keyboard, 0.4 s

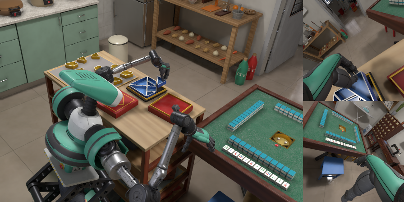R 252 936 967, 0 100 1, 96 0 27, 96, tips 15 -12 123, 21 106 124, 4 106 125, -13 107 122, -28 104 102. L 149 1095 1783, -2 100 -1, -69 -2 -73, 0, tips 14 -39 124, 23 -52 125, 5 -52 125, -10 -43 56, -22 -41 51. Base. Camera 1194, 4 58 81, 100 -6 0

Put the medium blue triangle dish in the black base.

L> d1 f3 thumb -1 0 0
